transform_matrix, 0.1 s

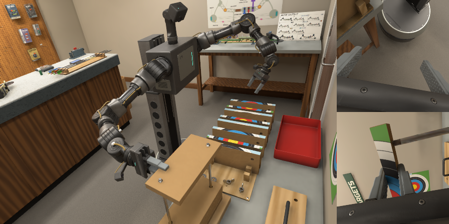R 451 -799 305, 100 -9 0, 0 0 -100, 20. L 500 216 125, -44 -30 -85, -57 82 0, 110. Base. Camera 761 -1162 785, -51 70 -50, 85 51 -14
right matrix: -0.092 0.000 0.996 0.451 -0.996 0.002 -0.092 -0.799 -0.002 -1.000 0.000 0.305; gripper: 0.020
left matrix: -0.697 -0.566 -0.439 0.500 -0.479 0.824 -0.302 0.216 0.533 0.000 -0.846 0.125; gripper: 0.110
base: 0.000 0.000 0.000

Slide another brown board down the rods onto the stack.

right matrix: -0.092 0.003 0.996 0.451 -0.996 0.004 -0.092 -0.800 -0.004 -1.000 0.002 0.253; gripper: 0.000
